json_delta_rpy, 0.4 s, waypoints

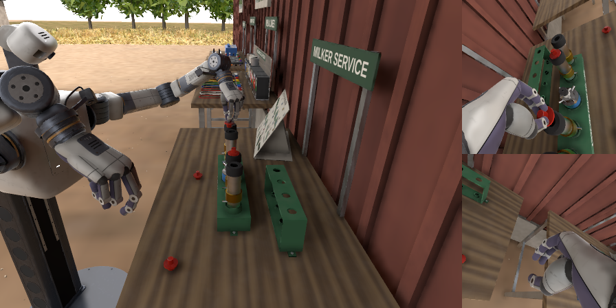R 504 -305 334, -1 -1 -100, 100 0 -1, 24, tips 15 27 124, 24 66 125, 6 67 125, -10 40 66, -21 39 59. L 554 376 282, 0 -1 -100, -71 71 0, 8, tips 15 -33 124, 24 -55 125, 6 -57 125, -10 -42 56, -22 -42 51. Base. Camera 797 -680 641, -20 88 -43, 97 22 1

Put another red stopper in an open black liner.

{"right": {"position": {"x": 0.0, "y": 0.1, "z": -0.1}, "thumb": {"thumb_x": -0.5, "thumb_y": -0.3, "thumb_z": 0.0}, "index": {"index_x": 0.0, "index_y": 0.9, "index_z": 0.8}, "middle": {"middle_x": 0.0, "middle_y": 0.1, "middle_z": 0.0}, "ring": {"ring_x": 0.0, "ring_y": 0.0, "ring_z": 0.1}, "little": {"little_x": 0.2, "little_y": 0.0, "little_z": 0.0}}, "left": {"position": {"x": 6.9, "y": 9.4, "z": -10.4}, "rotation": {"roll": 0.3, "pitch": -0.1, "yaw": 0.1}, "grip": 0.00, "thumb": {"thumb_x": 0.1, "thumb_y": -12.4, "thumb_z": -3.9}, "index": {"index_x": -1.3, "index_y": 5.9, "index_z": -2.0}, "middle": {"middle_x": -0.2, "middle_y": 7.0, "middle_z": -3.0}, "ring": {"ring_x": -0.1, "ring_y": -0.6, "ring_z": 0.0}, "little": {"little_x": 0.2, "little_y": -0.5, "little_z": 0.1}}}
